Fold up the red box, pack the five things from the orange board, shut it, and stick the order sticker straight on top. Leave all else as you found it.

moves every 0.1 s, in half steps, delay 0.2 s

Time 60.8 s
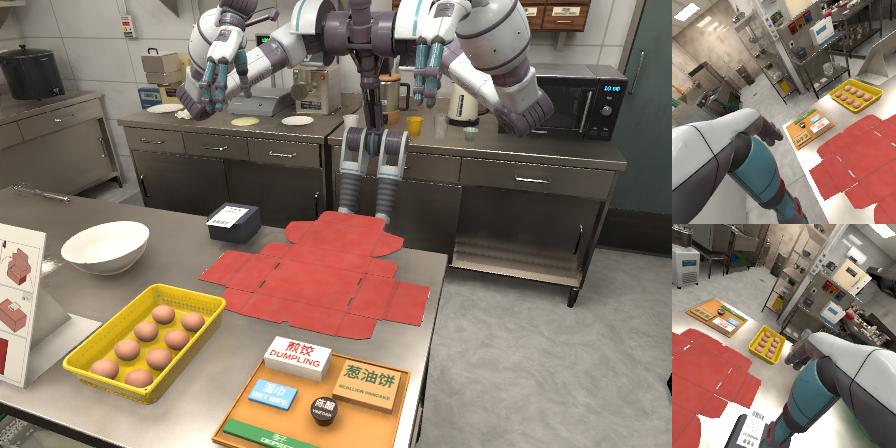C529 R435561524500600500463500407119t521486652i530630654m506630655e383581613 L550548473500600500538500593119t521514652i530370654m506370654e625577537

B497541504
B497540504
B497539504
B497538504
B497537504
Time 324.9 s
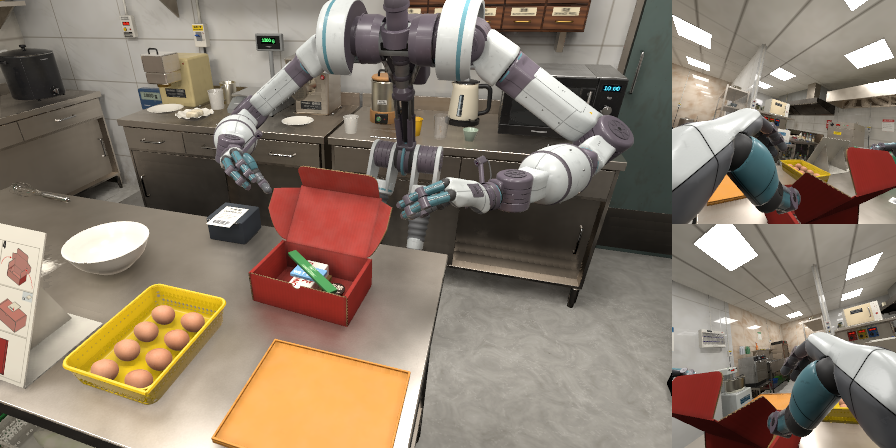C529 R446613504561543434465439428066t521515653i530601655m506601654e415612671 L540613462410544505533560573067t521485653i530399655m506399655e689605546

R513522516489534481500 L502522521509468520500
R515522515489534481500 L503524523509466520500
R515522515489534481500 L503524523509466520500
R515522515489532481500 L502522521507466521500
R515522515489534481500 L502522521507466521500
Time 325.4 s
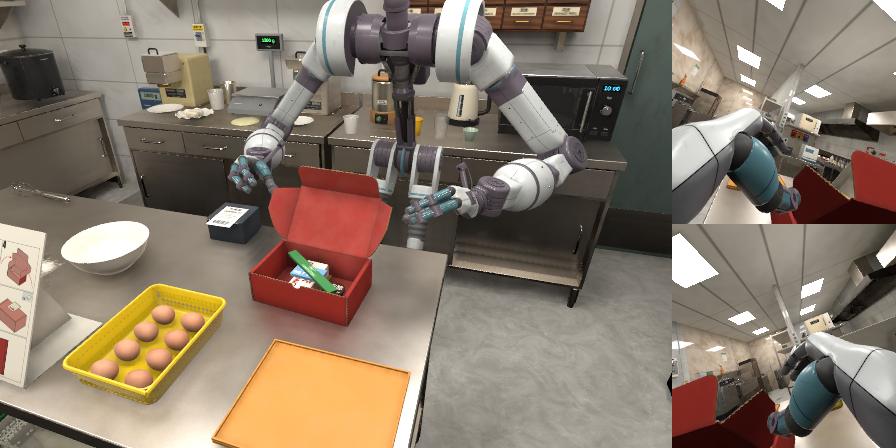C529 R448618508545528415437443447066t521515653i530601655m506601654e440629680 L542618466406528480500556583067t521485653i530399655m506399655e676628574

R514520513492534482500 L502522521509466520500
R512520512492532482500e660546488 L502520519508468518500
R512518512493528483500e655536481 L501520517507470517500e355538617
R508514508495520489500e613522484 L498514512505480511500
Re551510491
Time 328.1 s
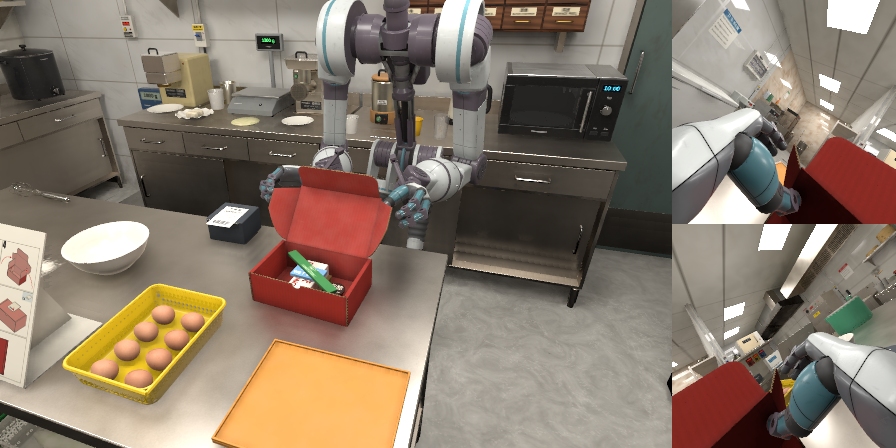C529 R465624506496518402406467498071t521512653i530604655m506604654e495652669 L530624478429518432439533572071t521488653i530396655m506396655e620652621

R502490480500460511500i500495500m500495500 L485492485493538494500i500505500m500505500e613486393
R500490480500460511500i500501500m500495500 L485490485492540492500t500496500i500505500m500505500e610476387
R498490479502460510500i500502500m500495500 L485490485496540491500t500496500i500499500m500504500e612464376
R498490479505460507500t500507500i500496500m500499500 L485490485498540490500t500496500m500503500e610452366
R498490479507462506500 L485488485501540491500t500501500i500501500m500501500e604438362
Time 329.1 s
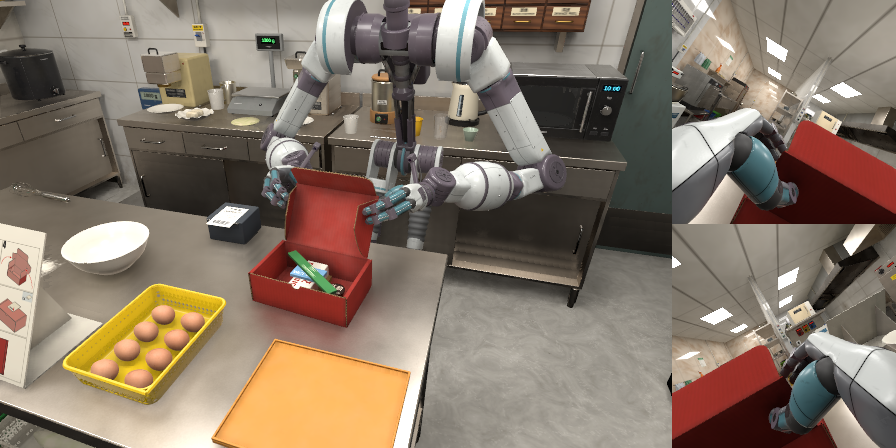C529 R472620494545527415425459448052t521521653i530594655m506594654e435634662 L516620475407527476489541591049t521476653i529406654m506408654e665635563

R496496486511466506500t500504499i500496499m500496499e380384449 L492496491503534488500t500497500i500504500m500503500e544384374
R498498490509464507500t500504500i500496500e406394453 L493496494502534488500t500497500m500503500e530392393
R502500495506464508500t500503500m500498500e425406456 L493498499498534490500t500497500e518404411
R505500496504468509500t500503500m500498501 L494498501496532491500t500497500i501503500m500503500
R506502499503476507500t500504500i500497500m500497501 L494502502497526493500t500496500i501503500
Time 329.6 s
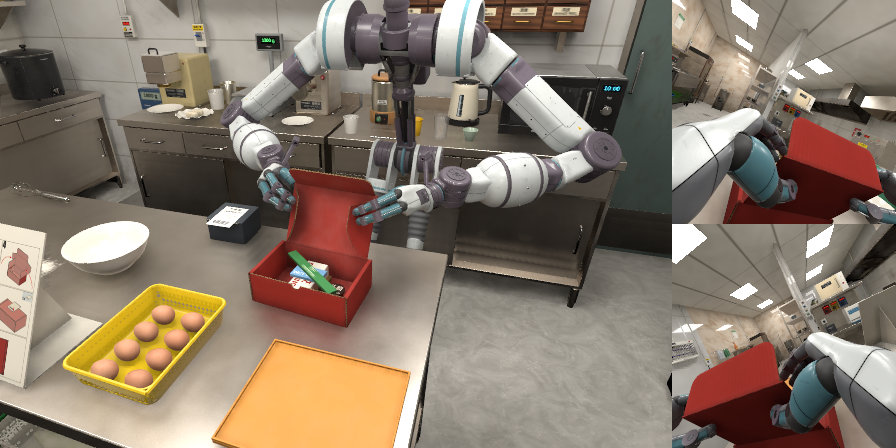C529 R473619491566536434446463425041t522526653i529587654m506588653e405608650 L513619474407536505519537591041t522472653i529411654m506412654e677608531

R506500499504482505500t500504499m500497500 L495502504499518494500i500503500m500503500
R508500503t500504499i500496499m500497499 L497500508t500496500i500503500m500503500
R508500503t500504500m500497500 L498500510t501495499i500504499m500503500
R511502506500500500500t501504500i500496500e497496499 L497502512t501494499i500505499m500503500e500496496
R509500505t501505500m500498500e497496497 L496500511t501492498i500506499m500503499e499496494
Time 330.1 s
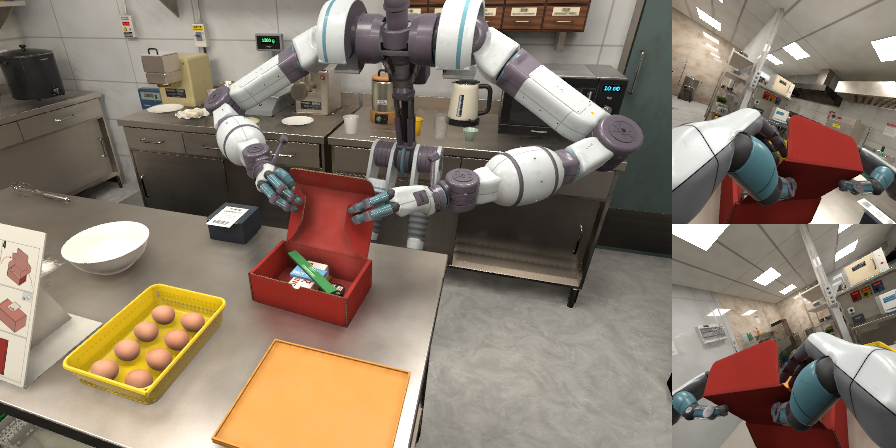C529 R474619491575542449463462415034t521530653i529584654m506584654e396596643 L512619475412542521538537585034t521469653i530414654m506416654e679595519

Rt501506499i500495500m500497500 Lm500503499e498496496
Rt501507499i500494499m500496500 Lt501492498i500506499m500503499
Rt501507498i500493498m500496499 Lt502493499i500506499
Rt501508498i500492498m500496499 Lt502492499i500506499m500502500
Rt501508498i500493498m500497499 Lt502493499i500506499m500502500
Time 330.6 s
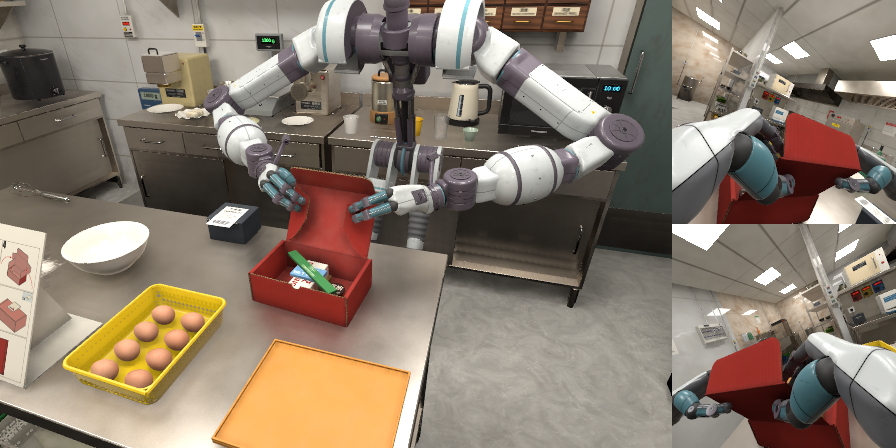C529 R476619492575542448463462415025t521534652i529581654m506580654e396595643 L512619477412542521538537585024t521464652i530418654m506420653e679595519

Rt500507499i500494499 Lt501493499m500503500
Rt500506499i500495499m500498500 Lt501494499i500506499m500503500
Rt500506499i500495499m500498500 Lt501494499m500503500
R500500500i500494499m500497500 Lt501494499i500506499m500503500
Rt500505499 Lt501494499m500503500
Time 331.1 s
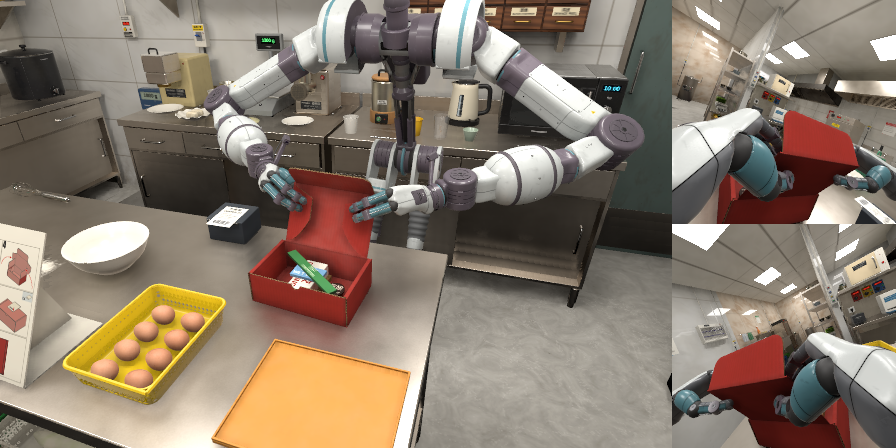C529 R476619492575542449463462415014t522541651i529575653m506576653e396595643 L512619477412542521538537585014t522458651i530423653m506424653e678595519

Rt500505499i500494499m500498500 Lt501494499i500505499
Rt500505499m500498500 Lt501494499i500505499m500503500
Rt500505499i500495499m500498500 Lt501492498i500506498m500503499
Rt500505499i500495499m500498500 Lt501490497i499507498m500504499
Rt500505499i500495498m500498499 Lt501488496i499508497m500504498
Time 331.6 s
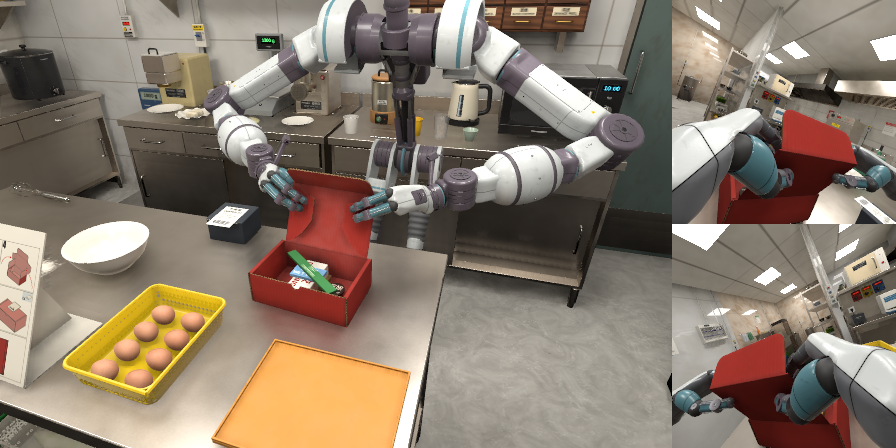C529 R476620492575542449463462415007t522544651i529571653m506572653e396595643 L512619477412542521538537585007t522455651i530427653m506427653e678595519

Ri500494498m500498500 Lt501489496
Rt501508498i500493497m500497499 Lt501487496i500509497m500506498
Rt501511497i500491497m500496499
Rt501513496i500490496
Rm500496498 Lt502486496i500509497
Rt501513496i500489496m500495498 Li500510497
R501498497502500499500 L497498499502500499500m501506497
R498496490509500496500 L493496490509500496500
R495494483517500493500t502516495i499488496m500494498 L488494481517500493500t502483494i500512496m501508497
R494494476518500492500t502519494i499486495 L483494477518500492500t502480492i500513495
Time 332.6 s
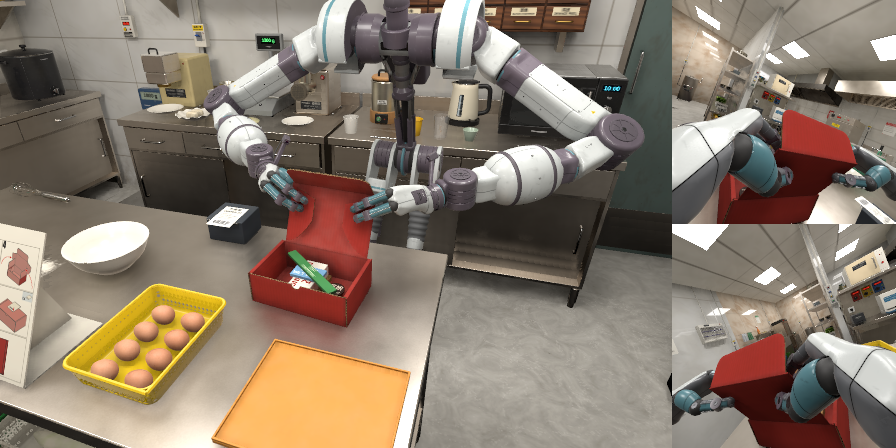C529 R476620492575542449463463415003t522545651i530570653m506569653e396595643 L512619477412542521538537585004t522453652i530429653m506429653e678595518

R495496478520500491500t503522492i499484494m501492497 L484496479518500492500t503477491i499515494m500510496
R497498482518498492500 L488496483518500492500
R500496485517498493500t503523491i499483493m501491496 L488494488516500491500
R498498486517500493500 L488498488516500491500
R497496484517500495500 L490496487516500491500
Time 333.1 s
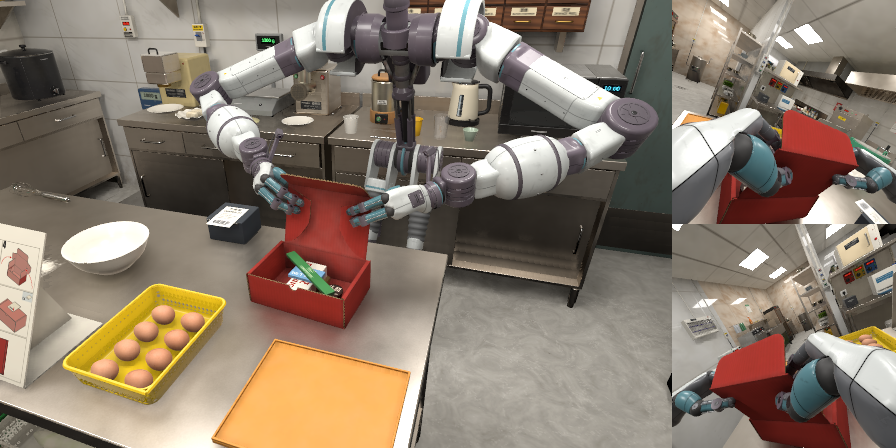C529 R474618487578543455460478411003t521545652i530569654m506569653e388580633 L509618472414543528539522589003t521453652i529430653m506430654e676581506

R497498484517498495500 L489498485517502493500
R497498482517498495500 L489498485517502493500
R497502482518500492500 L489500485518500490500
R497500482519500494500 L487500486518500490500
R497502482519498494500 L487500484518500490500
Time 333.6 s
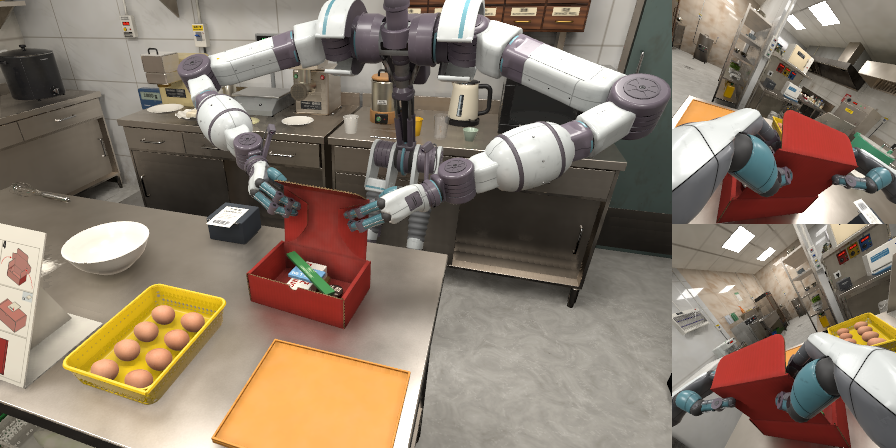C529 R472618483581544461460493409003t521545652i528569653m506569653e384564622 L507618468417544534541507591003t521453652i529430653m505430654e671564496

R495504478523498492500 L485502480521502489500
R493504475526500489500 L483504477525502487500
R492506471528500490500 L482506473529502485500
R488510466534498488500 L480510469532500484500
R487514464538498486500 L479514467536500482500
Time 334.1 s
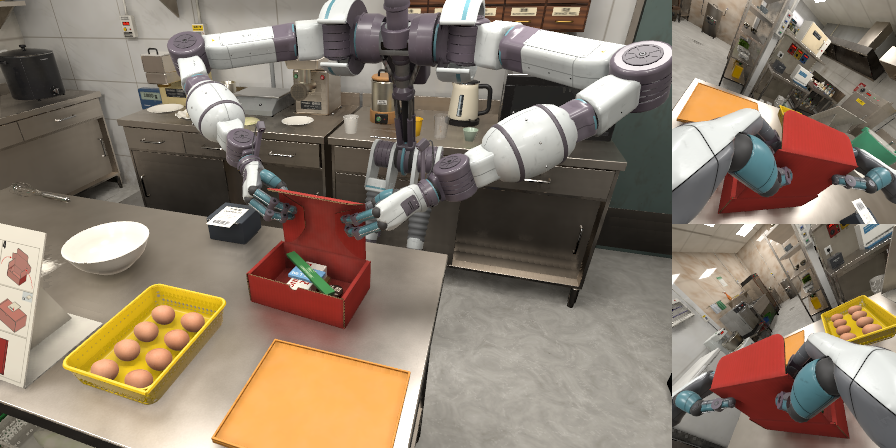C529 R470618478584544468460512409003t521546652i528569653m506569653e383546609 L505618464420544542541487591003t521453652i529430653m505430654e661545486

R486518462539500485500 L480516465538500482500
R487520464539500485500 L479520467538502482500
R488522466539498485500e526466430 L480522469535502480500e430466474
R488524466539498485500e524488440 L481524471535500480500e438484477
R490526467538500486500e522504445 L483526470538500482500e443502479
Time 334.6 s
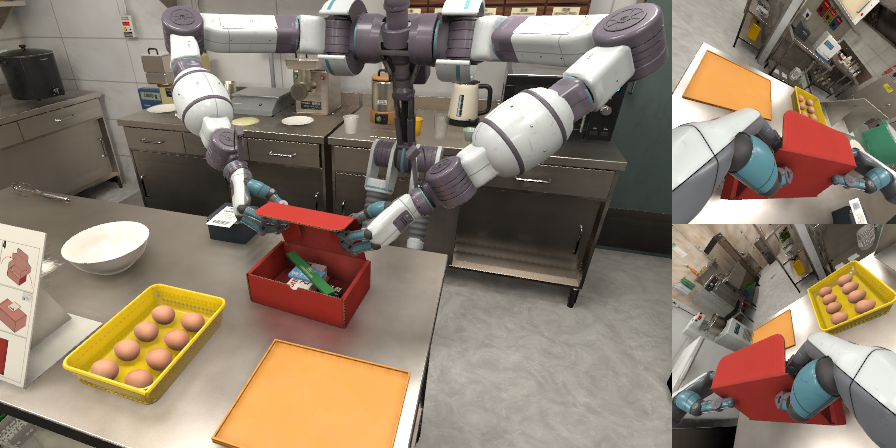C529 R467621470590539481464544418002t521545652i528569653m506569653e388528591 L502621455426539555537455582003t522453652i529430653m505430653e645529477

R491526469538500486500e522516449 L484528472538500482500e448516481
R492530471538500486500e519532453 L485532476538500482500t502477491i500514495m501510495e453532483
R494528476534500488500e516536462 L487528480530500485500e461534486
R499518487 L493518490518500490500e477522492
Le490506498
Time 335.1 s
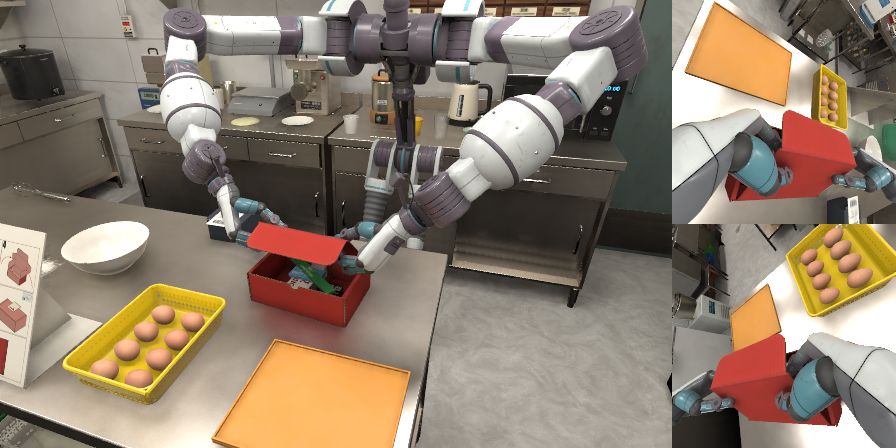C529 R463627463595531494472573437002t521545652i528569654m506568653e393531578 L498626448431530566528427562003t522453652i529430653m506430653e632531472

R505498502500500500500m500491495
hold
R504502498
hold
hold
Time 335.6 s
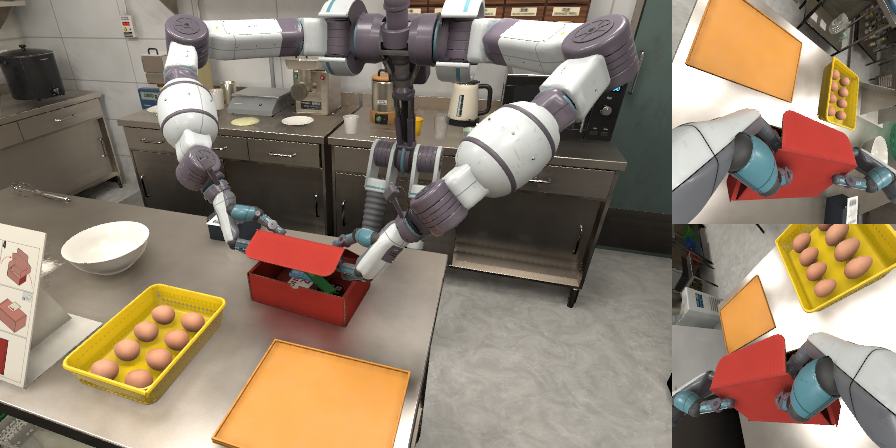C529 R463628462596528496475578443002t521545652i528569654m506568653e394534576 L498628447432528568525421557003t521453652i529430654m506430653e629534471

hold
L497500503
Rt502511497i501492497m501495498
Rt501500500i500499500m500499500
Rt500499500i500501500m500501500
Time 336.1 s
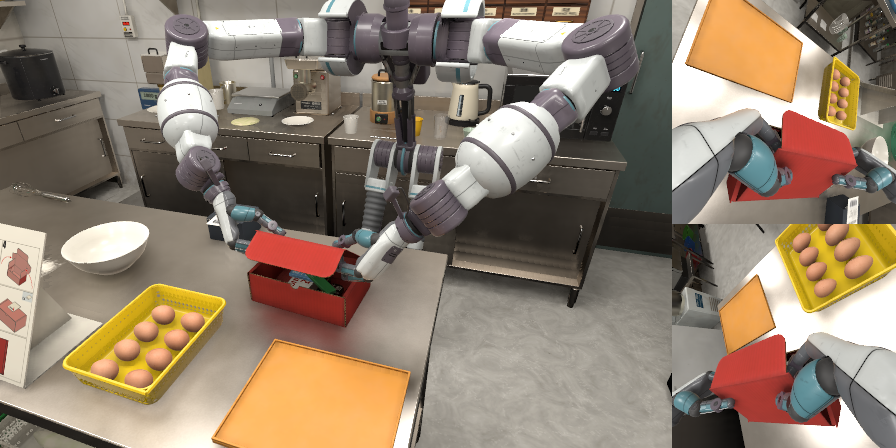C529 R463629462596528496475578443002t521545652i528569654m506568653e394534575 L498628447432528568525421557003t521453652i529430654m506430653e629534471

hold
Rt500500499i500501500m500501500
Rt500499500i500501500m500501500
R492500506t500497500i499503500m500503500
R474500516t500493501i500509500m500510500e486516528
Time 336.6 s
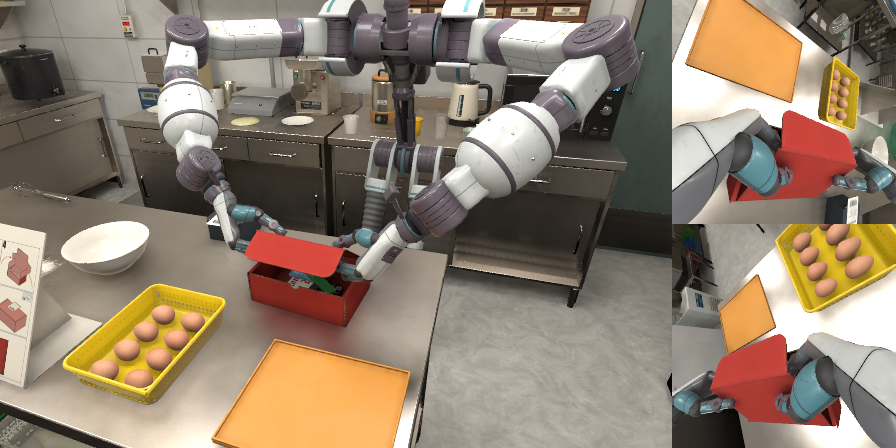C529 R463629462596528496475578443007t521543652i528571654m506570653e394534575 L498628447432528568525421557003t521453652i529430654m506430653e629534471

R458500523498500501500t501492501i501510500m500512500e478526544
R448500527t501495501i501509500m500509501e476532552
R442498527i502505500m500503501e476534556
R435498530t500496501i502506500m500503501e478540560
R432492529498496505500t500495500i501503500m500503500e480534559 Lt502478491m501511494
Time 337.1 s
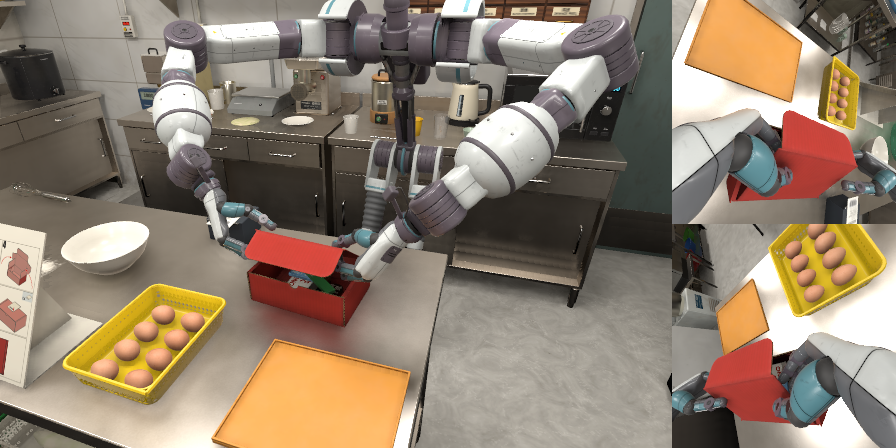C529 R455628466596529496474578443027t521535653i529583654m506582654e390538583 L498628447432528568525421557003t521453652i529430654m506430653e629534471

R435474521491492515500t500492500i500504500m500506500e483510551
R452460510489488524500t500491500i499505500m500508500e489480531 Lt502480492i501512495m501510494
R474448496487486530500t500489500i499509500m500510500 Lt502479492
R489444490486484534500t500489500i500510500m500511500 Lt502478491i500513494m500511494
R494448487485484535500t500488500i500511500m500512500 Lt501483494i499509496m500509495
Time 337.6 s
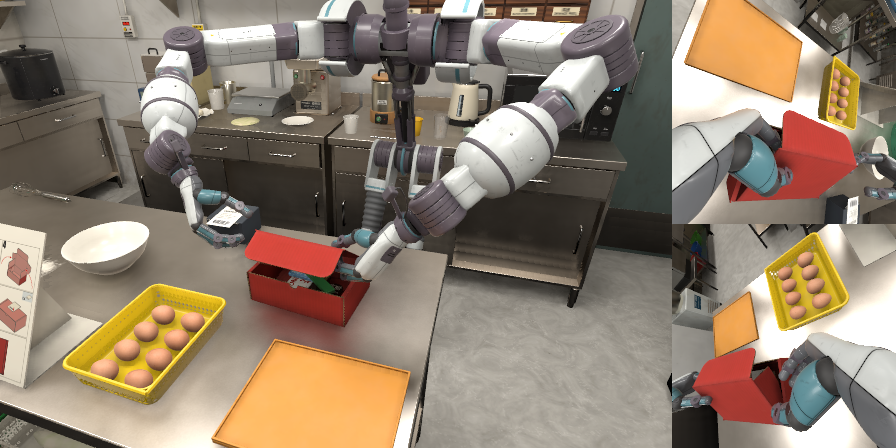C529 R439623472592540499469571437043t521526653i530590654m505590654e386542596 L497628447432528568525421557003t522454652i530430654m507431653e629534471

R497448488485484535500t500489500i500511500m500511500 Lt500486495i499508497m500508496
R499450487485486535500e506440498 Lt501483494i500510497m500509496
R509454485485486535500e510438487 Lt501480493i500512496m500510495
R520462481486484534500e514438481 Lt501477491i500514495m501511494
R535472476486484534500 Lt501480492i500511495
